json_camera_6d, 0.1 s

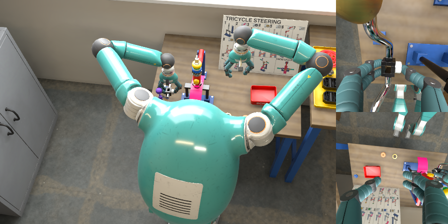R 302 -171 1665, 7 52 85, -100 2 7, 47, tips 0 -33 146, 12 32 147, -12 32 146. L 11 -110 1959, 7 53 85, 98 11 -14, 35, tips 0 26 145, 12 -26 146, -12 -26 146. Base. Camera 1704, -7 -52 -85
{"right": {"position": [0.302, -0.171, 1.665], "rotation": [-0.019, 0.855, -0.518, -0.997, 0.020, 0.069], "gripper": 0.047, "thumb": [0.000, -0.033, 0.146], "index": [0.012, 0.032, 0.147], "middle": [-0.012, 0.032, 0.146]}, "left": {"position": [0.011, -0.110, 1.959], "rotation": [0.168, -0.841, 0.515, 0.984, 0.109, -0.144], "gripper": 0.035, "thumb": [0.000, 0.026, 0.145], "index": [0.012, -0.026, 0.146], "middle": [-0.012, -0.026, 0.146]}, "base": [0.000, 0.000, 0.000]}

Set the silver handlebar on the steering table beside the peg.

{"right": {"position": [0.261, -0.200, 1.656], "rotation": [-0.020, 0.855, -0.519, -0.997, 0.019, 0.070], "gripper": 0.047, "thumb": [0.000, -0.033, 0.146], "index": [0.012, 0.031, 0.147], "middle": [-0.012, 0.031, 0.147]}, "left": {"position": [0.012, -0.084, 1.988], "rotation": [0.168, -0.843, 0.512, 0.984, 0.109, -0.143], "gripper": 0.020, "thumb": [0.000, -0.012, 0.125], "index": [0.012, 0.006, 0.133], "middle": [-0.012, 0.007, 0.132]}, "base": [0.000, 0.000, 0.000]}
